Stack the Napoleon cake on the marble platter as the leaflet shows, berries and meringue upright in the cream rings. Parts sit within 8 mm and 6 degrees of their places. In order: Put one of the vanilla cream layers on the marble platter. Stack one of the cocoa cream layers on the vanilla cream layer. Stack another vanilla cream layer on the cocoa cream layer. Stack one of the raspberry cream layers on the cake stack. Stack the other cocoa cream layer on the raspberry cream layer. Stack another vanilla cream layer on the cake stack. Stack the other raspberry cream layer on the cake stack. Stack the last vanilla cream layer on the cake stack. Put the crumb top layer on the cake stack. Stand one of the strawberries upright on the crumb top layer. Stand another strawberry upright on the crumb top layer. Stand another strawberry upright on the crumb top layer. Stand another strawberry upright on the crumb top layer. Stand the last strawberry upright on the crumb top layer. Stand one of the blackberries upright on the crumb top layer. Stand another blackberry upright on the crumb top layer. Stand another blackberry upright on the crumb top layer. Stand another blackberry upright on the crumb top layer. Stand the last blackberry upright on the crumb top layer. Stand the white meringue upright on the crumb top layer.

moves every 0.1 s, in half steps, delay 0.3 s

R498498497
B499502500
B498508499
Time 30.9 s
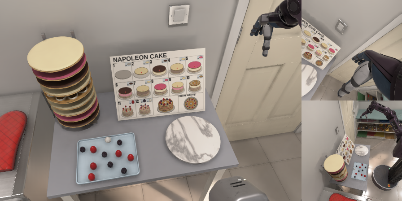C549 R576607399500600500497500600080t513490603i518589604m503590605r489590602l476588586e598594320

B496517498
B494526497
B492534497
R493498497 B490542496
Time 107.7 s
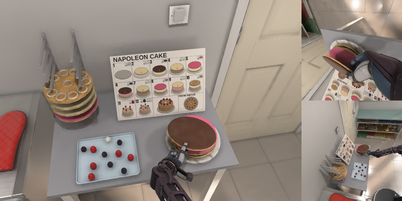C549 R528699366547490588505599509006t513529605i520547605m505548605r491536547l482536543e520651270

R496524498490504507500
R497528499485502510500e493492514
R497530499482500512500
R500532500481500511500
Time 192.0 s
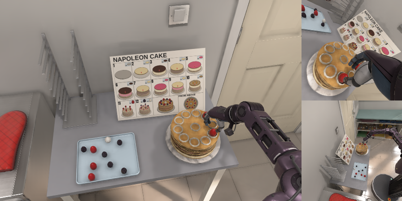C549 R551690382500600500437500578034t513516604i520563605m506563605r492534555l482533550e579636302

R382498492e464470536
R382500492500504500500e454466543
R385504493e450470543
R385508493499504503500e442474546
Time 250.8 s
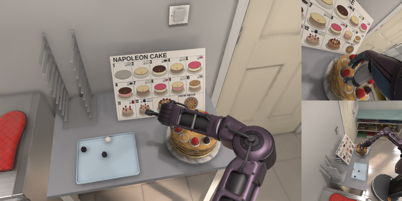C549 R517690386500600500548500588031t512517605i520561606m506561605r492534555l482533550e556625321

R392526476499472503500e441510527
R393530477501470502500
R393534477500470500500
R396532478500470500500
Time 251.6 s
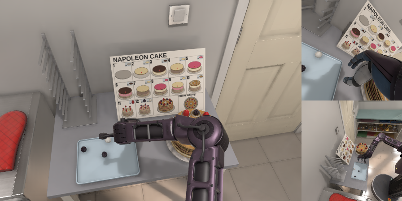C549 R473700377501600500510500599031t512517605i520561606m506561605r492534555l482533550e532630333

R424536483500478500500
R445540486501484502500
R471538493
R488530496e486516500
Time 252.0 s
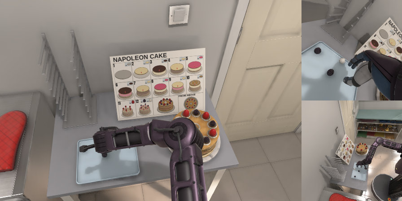C549 R452707373501600500490500599031t512517605i520561606m506561605r492534555l482533550e517635336

R498516497500498500500
R499506498
hold
hold
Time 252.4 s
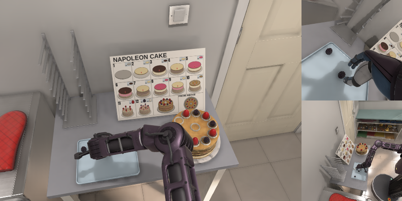C549 R447715372500600500484500599031t512517605i520561606m506561605r492534555l482533550e511641336

hold
hold
R501500497
R502500499
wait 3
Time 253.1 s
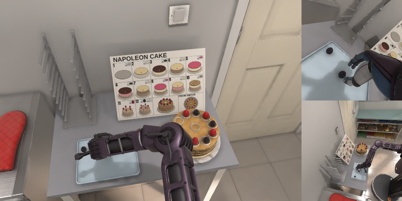C549 R447715372500600500484500599031t512517605i520561606m506561605r492534555l482533550e511641336

R498508497
R498518497
R499530498e501532502
R499534498e504544499
R501534497e504542499
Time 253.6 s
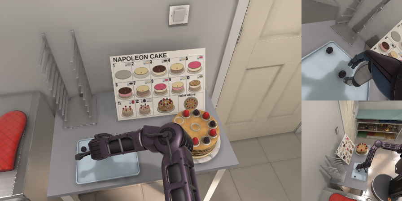C549 R447716372500600500484500599031t512517605i520561606m506561605r492534555l482533550e511642336

R501526497
R499514498
hold
hold
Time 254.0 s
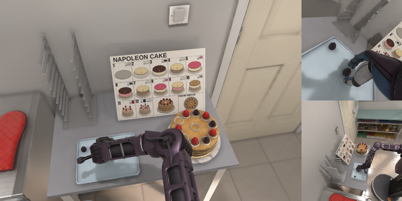C549 R447723372500600500484500599031t512517605i520561606m506561605r492534555l482533550e511649336

Rt500506500i500493500m500495500
hold
Rt500506500i500492499m500495500
Rt500505500i500492499m500494500
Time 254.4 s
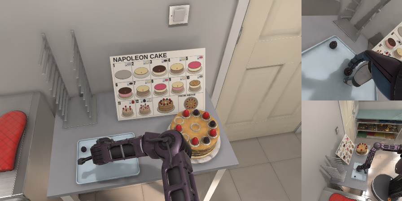C549 R447724372500600500484500599031t512517605i520561606m506561605r492534555l482533550e511650336

Rt501500500i499498500m500495500
Rt501500500m500494500
Rt501504499i499497499m500499499
Rt500509498i500495499m500499499r500500499l500500499
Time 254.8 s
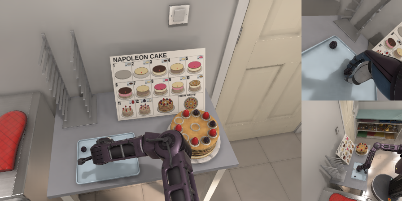C549 R447724372500600500484500599018t512522605i521553606m506554606r492534555l482533550e511650336

R499498498r500500497l500500498
R499488498t500507499
R501472497m499498499l500500498
R504448499r500500498l500501498
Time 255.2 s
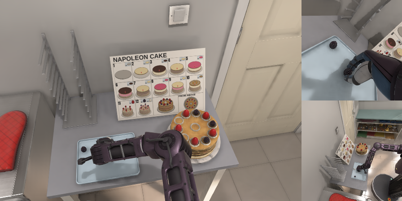C549 R447724372500600500484500599017t512523605i521553606m506553605r492534554l482533549e511650336

R512430504
R537432512500498500500e540448499
R564442520500494500500e564450496
R587454529500490500500e583460491
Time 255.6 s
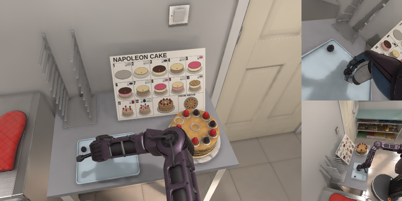C549 R448717373500600500484500599017t512523605i521553606m505552605r492534552l482534546e513647336

R596458532500490500500e593468484
R599460533500490500500e591472478
R600458534500490500500e588474473
R600458534500488500500e578474469
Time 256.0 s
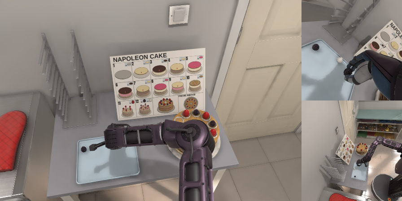C549 R462705377500600500479500598017t512523605i521553606m505552605r492534551l482534546e525637335

R600460534499488498500
R600462534499490498500
R600462534500490500500
R600468534500490500500
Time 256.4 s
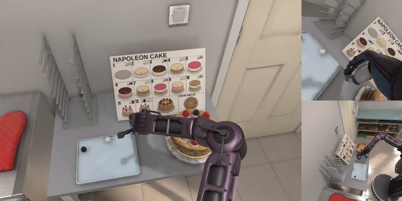C549 R486696385500600500470500595017t511523605i521553606m505552605r492534551l482534546e547631328

R603474535500490500500
R603484535500492500500e539512476
R597494534502492499500e531518482
R580508526501494497500i498495498r500501500e519520489
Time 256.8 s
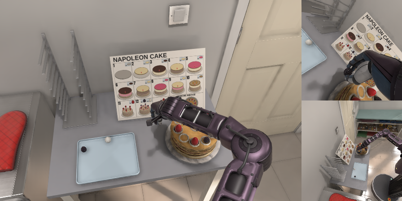C549 R504690392500600500465500594017t511523605i521553606m505552605r492534551l482534546e556630323

R557520517501496497500
R531526511
R509526503
R499518498
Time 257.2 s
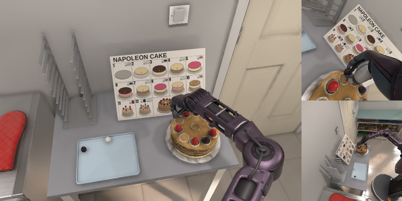C549 R524691398500600500460500592017t511523605i520553606m505552605r492535551l482534546e563635319

hold
hold
hold
R497498499
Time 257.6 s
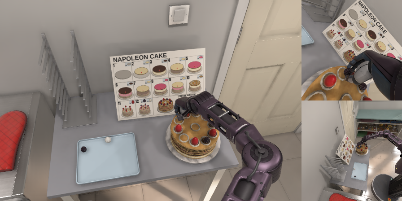C549 R526695399500600500460500592017t511523605i520553606m505552605r492535551l482534546e563637319

hold
R496506498500498500500
R496512498
R494518499
R494520499
R496518498
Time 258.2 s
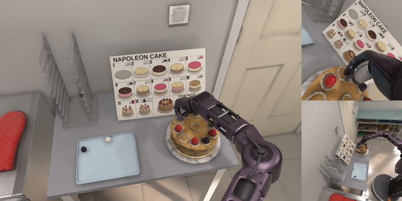C549 R526695399500600500459500591017t511523605i520553606m505552605r492535551l482534546e563637319

R499512498t500505499i500496499m500499500
R499506498t500502500i500499500m500499500
Rt500499500i500501500m500501500
Rt500497500i499503500m500503500
